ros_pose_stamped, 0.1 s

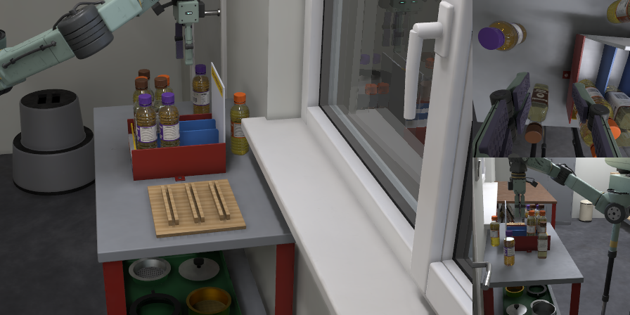R 726 -84 222, -1 0 -100, -18 -98 0, 50. Base. Camera 61 -1822 816, 38 82 -43, 91 -42 0
pose: {position: {x: 0.7263, y: -0.0839, z: 0.2224}, orientation: {x: 0.996, y: -0.091, z: -0.006, w: 0.000}}
gripper: {position: 0.0497}
base: {forward: 0.0000, left: 0.0000, turn_left: 0.000}

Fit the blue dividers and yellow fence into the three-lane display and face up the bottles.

pose: {position: {x: 0.7686, y: -0.0366, z: 0.2024}, orientation: {x: 0.995, y: -0.095, z: -0.001, w: 0.000}}
base: {forward: -0.0001, left: 0.0000, turn_left: 0.000}
